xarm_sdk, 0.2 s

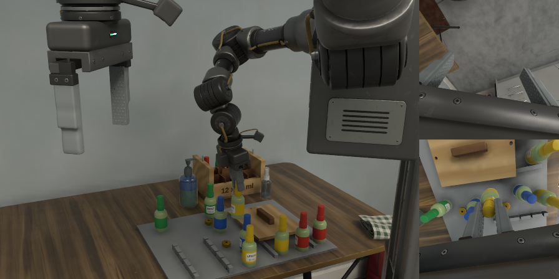R 323 -296 927, -16 -13 -98, -63 78 0, 19. L 368 446 1299, 0 0 -100, 0 100 0, 110. Base. Camera 127 914 1441, 22 -93 -29, -97 -23 0
right.set_servo_cartesian([322.8, -296.1, 927.4, -180.0, -12.0, -141.1])
right.set_gripper_position(144)
left.set_servo_cartesian([368.0, 446.2, 1299.2, -179.9, 0.0, 180.0])
left.set_gripper_position(850)
base.move(0.0, 0.0, 0.0)

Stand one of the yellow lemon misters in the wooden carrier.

right.set_servo_cartesian([334.4, -343.5, 948.3, -180.0, -12.0, -136.6])
right.set_gripper_position(99)
left.set_servo_cartesian([367.9, 445.2, 1299.9, -180.0, 0.0, 180.0])
base.move(0.1, 0.0, 0.0)
